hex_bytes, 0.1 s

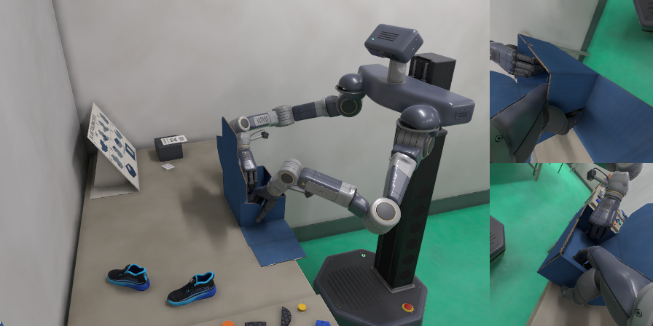R 1 799 1368, -5 100 -1, 29 0 -96, 44, tips 15 21 124, 21 81 125, 4 80 126, -12 75 121, -27 73 109. L 29 808 1146, -47 84 -29, 15 -25 -96, 0, tips 15 -36 124, 21 -50 126, 4 -48 122, -12 -46 121, -27 -49 109. Base. Camera 816, -1 46 89, 100 2 0

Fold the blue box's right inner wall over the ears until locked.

7FB7E37F980080080090E8008008008008008008008008008008008008007F0800800800800800800800FFF800800800800800800800800800800800800800800800800800800
